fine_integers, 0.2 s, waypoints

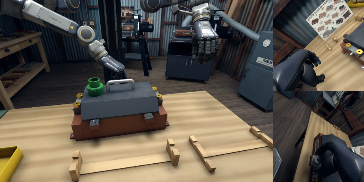R 332 -4 104, 1 -2 -100, 33 94 -1, 31, tips 14 24 124, 25 69 126, 7 70 126, -10 42 56, -22 42 51. L 428 316 234, 1 0 -100, -99 14 -1, 34, tips 15 -23 124, 21 -71 125, 4 -71 125, -12 -72 121, -28 -74 110. Base. Camera 936 -27 397, -86 16 -48, 19 98 0
33190,-420,10402,5244,30797,-236,3057,1446,2421,12374,2453,6936,12587,729,7021,12561,-997,4217,5610,-2178,4160,5062,42753,31561,23431,-20539,23748,-93,3355,1523,-2257,12389,2084,-7099,12496,447,-7124,12490,-1238,-7158,12141,-2762,-7407,10967,0,0,0

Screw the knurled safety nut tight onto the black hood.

33177,-492,10368,2953,31178,-172,3074,1441,2510,12379,2453,7036,12587,709,7169,12610,-1014,4236,5587,-2143,4160,5057,42724,31524,23472,-20531,23746,-93,3316,1517,-2202,12385,2082,-7104,12494,451,-7068,12514,-1238,-7151,12135,-2763,-7423,10967,-7,-2,-3
